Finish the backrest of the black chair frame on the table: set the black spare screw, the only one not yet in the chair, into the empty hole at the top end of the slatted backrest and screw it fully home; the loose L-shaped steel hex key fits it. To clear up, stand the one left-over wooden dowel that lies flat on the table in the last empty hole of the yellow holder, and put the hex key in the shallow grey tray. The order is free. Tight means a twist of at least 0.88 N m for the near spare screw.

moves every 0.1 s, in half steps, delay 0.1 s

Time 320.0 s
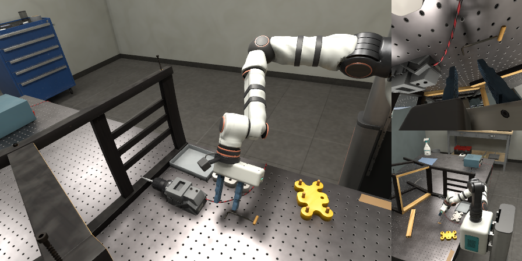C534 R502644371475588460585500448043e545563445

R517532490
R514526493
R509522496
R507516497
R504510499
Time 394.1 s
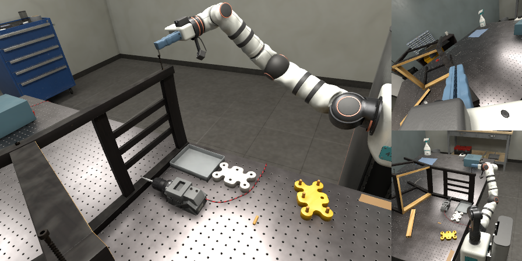C534 R464554450418518445447515584003e562586464

hold
hold
R503500497
R503498497
R503496497
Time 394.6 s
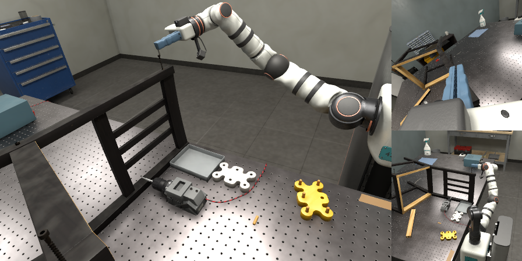C534 R464554450419518445447515583003e562585464

R503496497502500500500
hold
hold
hold
R504484501500510500500
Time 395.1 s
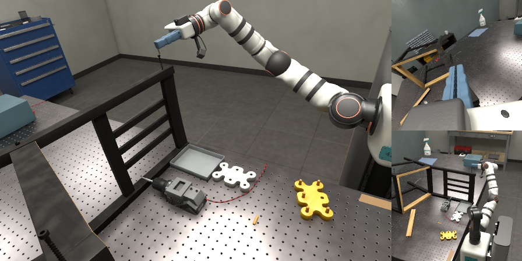C534 R464553450419519445447515584003e563583463

R503468503502520500500
R504464501501524504500
R502468499498526510500
R497474495494524517500
R498476491493522523500
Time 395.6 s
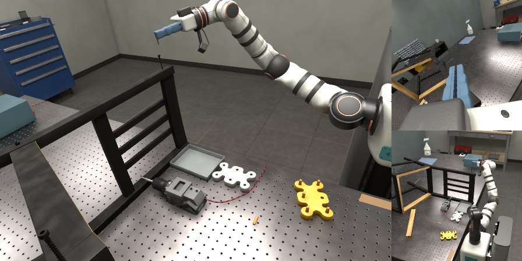C534 R465546452409515462464513592003e562586465

R500480490493518523500
R500484490496512518500
R500490492498506510500
hold
hold
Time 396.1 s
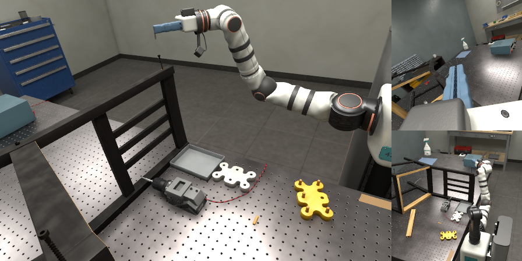C534 R464542450404500473473513596003e550601455

hold
hold
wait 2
R500498498
hold
hold
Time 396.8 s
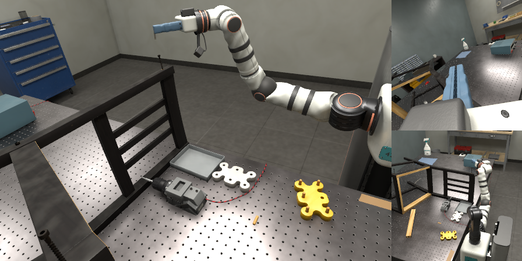C534 R464542451404500473474513596003e551601456

hold
R503500497e500502500
R503510497e500512500
R503526497e500528500
R500540498e495542495
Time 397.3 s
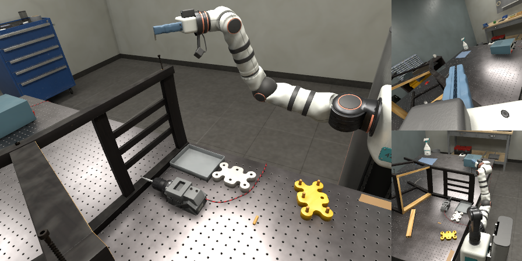C534 R464544450404500473473513596003e551604456

R500544498e491548486
R503540497e497542495
R503528497e509526512
hold
hold
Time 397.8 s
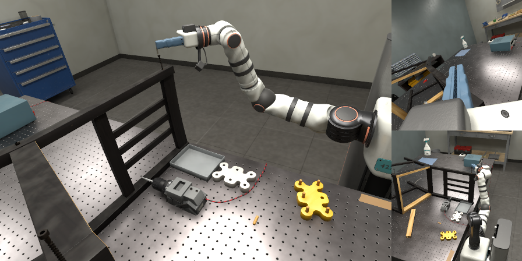C534 R464553451404500473474513596003e551612456

hold
hold
hold
R503502497
R503504497
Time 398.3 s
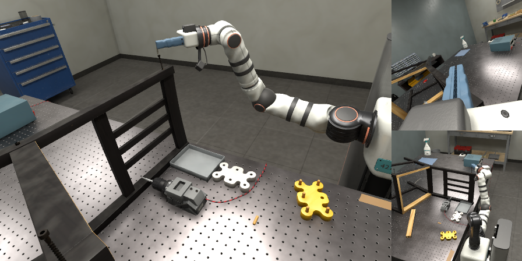C534 R464553451404500473473513596003e550613455

R503506497
R503504497500502500500
R503502497500504500500
R503502497502508499500e485502466
R503502497502510499500e483498459
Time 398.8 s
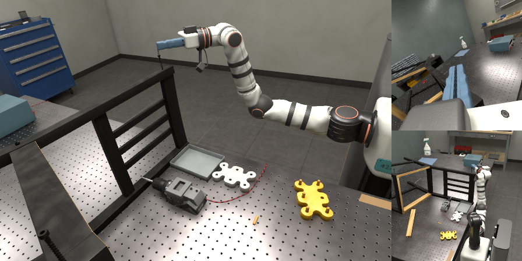C534 R465554451403500475475513596003e546614449

R505500497500508498500e487494460
R505498497500504498500e491494475
Re497496493
hold
hold
R497506505499504494500
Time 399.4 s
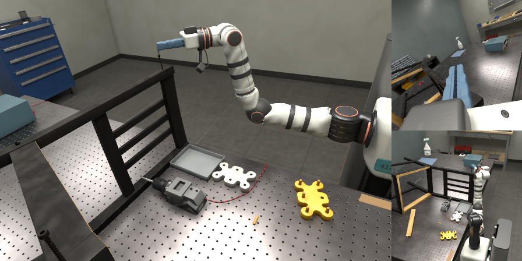C534 R465554451402501480480512597003e543614441

R496504499501504486500
R496502493505504481500
R497502493505504481500
R499500496503504488500
R501500496
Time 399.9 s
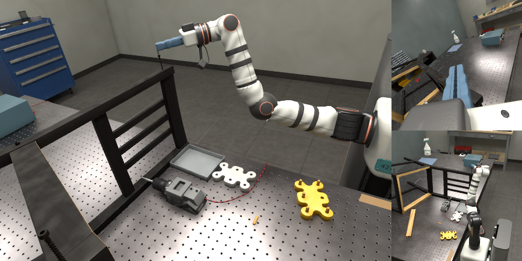C534 R464555450403515483485512598003e544598424

hold
hold
R500500498503522497500
R499502498507548496500
R499504498510570492500
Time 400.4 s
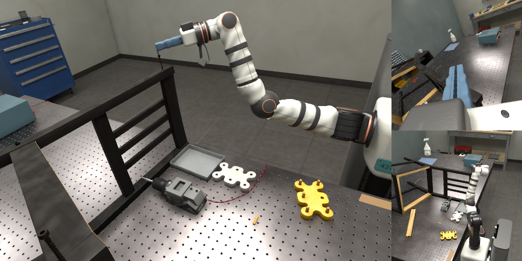C534 R464555451402516490492511599003e544599423

R498504500509582490500
R498504500508582492500
R500504500510574494500
R500504500509558496500
R500504500507542497500
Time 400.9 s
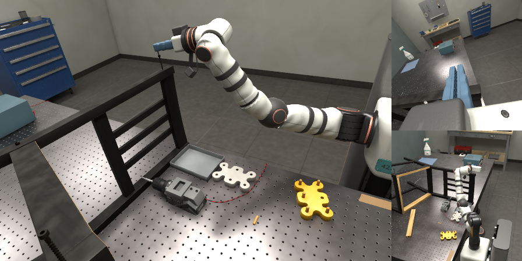C534 R464555451420522555557502582003e546596409

R500504500504532499500
R502504499504520501500e522446538
R503502497
hold
hold
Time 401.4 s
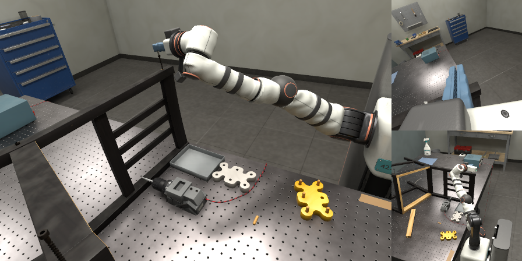C534 R463555451435521573574498567003e552583414

R502506500500496500500
R502504499500486502500
R501504496501482502500
R501504496500478502500
R503502497497480503500
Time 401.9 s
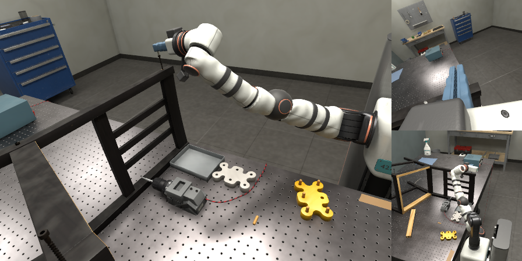C534 R463555451427521565567499575003e547594408

R503502497498484501500
R503502497498488500500
R503502497498488500500
hold
hold
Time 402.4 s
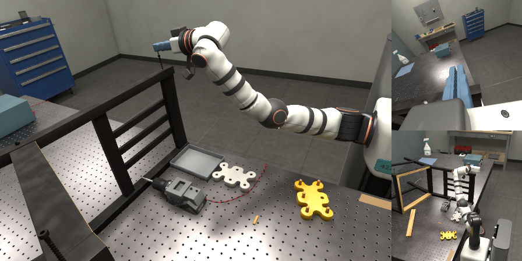C534 R463555451419520556557502582003e545597408

hold
R503498497e498498501
R503490497e500490502
R503486497e500486502
hold
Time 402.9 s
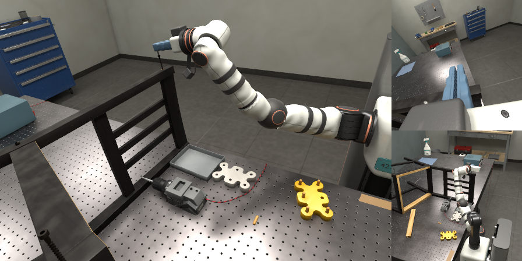C534 R463554451419520555556501583003e545596408

hold
R502500500
hold
hold
R501502502495470503500
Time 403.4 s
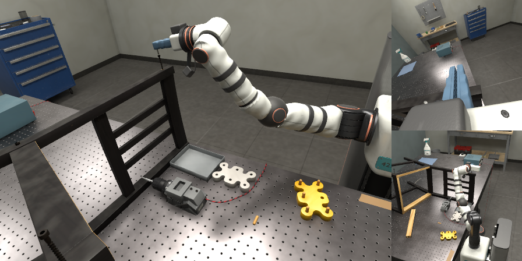C534 R463553450419520555556502583003e545596408

R500504502492440506500
R501500502492422508500
R504498499490414508500
R507498496491414512500
R509498496490416516500
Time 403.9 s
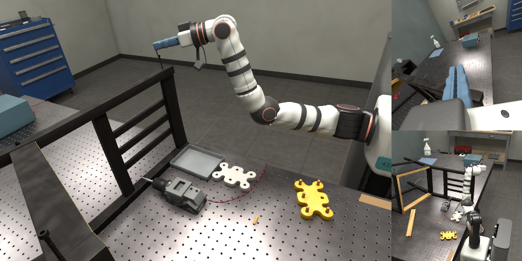C534 R463554450402518504506510599003e543599420

R511498498487426520500
R510500502484438525500
R508500500487458522500
R506500499494482509500
R505500497500496502500
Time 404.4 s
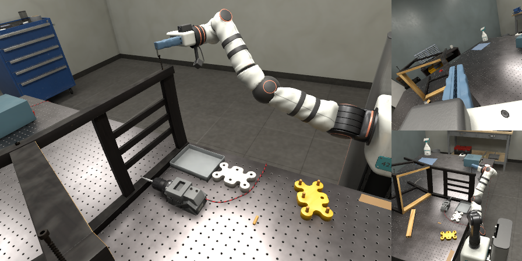C534 R464554451418496443443515581003e548591438

hold
hold
R502504499
hold
R504506499500502498500
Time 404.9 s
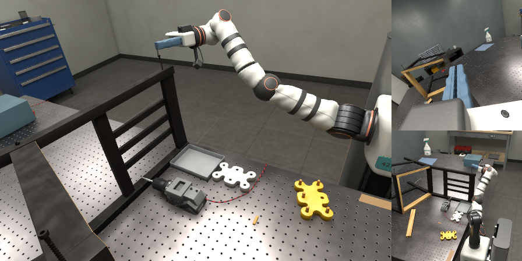C534 R464554451418495443443515581003e548591438

R504506499501504496500
R502508499504504493500
R502506499509502490500
hold
hold
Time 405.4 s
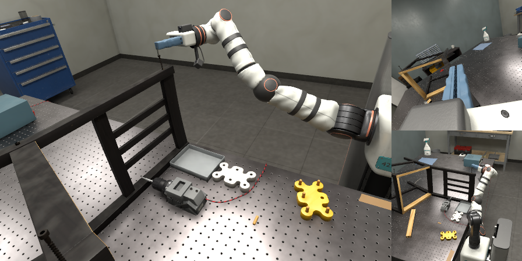C534 R464554450417500445445515582003e549588437

R502506499
hold
hold
R500502498500498498500
R500500498500496500500
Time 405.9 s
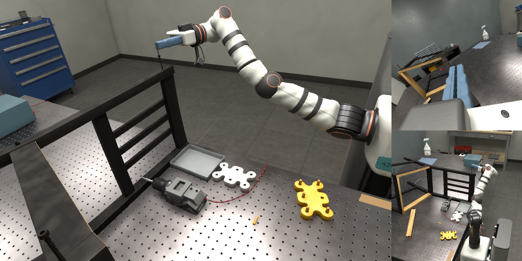C534 R464554451417500445445515582003e550587438

R500498498497496505500
R500498498494498507500
hold
hold
hold
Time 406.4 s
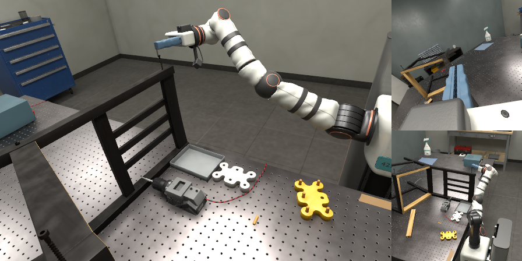C534 R464554451418496443443515581003e549589438

hold
R503502495
R505504495
hold
R506502499502502500500
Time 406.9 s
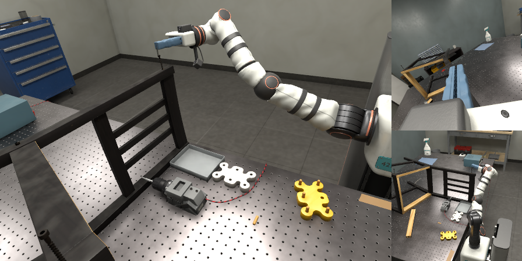C534 R464554451418496443443515581003e548591438

R502504499503504495500
R501504496506504491500
R501502494506502493500
hold
R503502497
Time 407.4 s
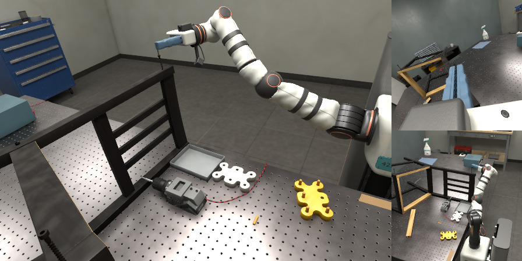C534 R464554451416501445446515583003e550588437

hold
hold
R502504499497498503500
R504502499494498507500
R505502497497500505500
R507500497500502502500
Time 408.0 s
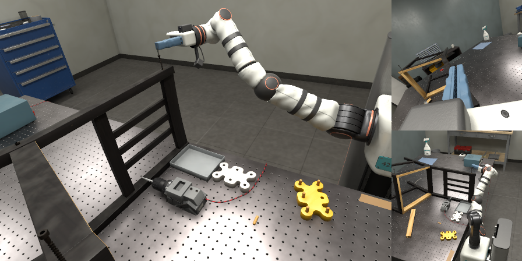C534 R464554451417497445445515582003e547593437

hold
hold
hold
hold
R501502494507504489500
R497504493513510480500
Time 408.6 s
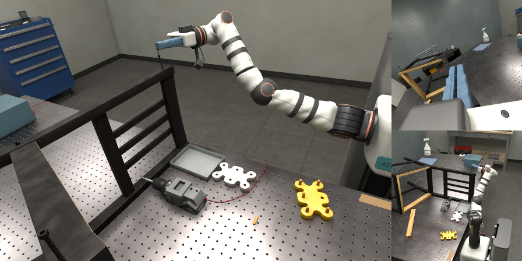C534 R464555451416498446446515583003e548591436

R499504494512524482500
R499502496509538488500
R499502496509546490500
R499504496508560492500
R499504498510578492500
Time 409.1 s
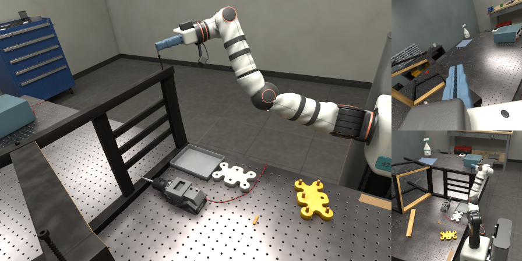C534 R464555450404514475477513596003e543599426

R496504499510590492500
R498506500510592492500
R498506500510584492500
R500506500510574492500
R500504500508562494500
